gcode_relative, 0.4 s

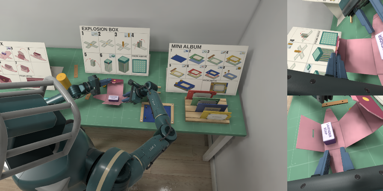R 497 18 17, -23 72 -66, 95 31 1, 26. L 534 132 85, 82 -52 -25, -35 -10 -93, 0. Base. Camera -4 -377 1056, 46 24 -85, 43 -90 -3

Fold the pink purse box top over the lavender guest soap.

T2 G91 G1 X-1.8 Y-0.3 Z10.3 A-5.0 B15.5 C-0.6 S0.1
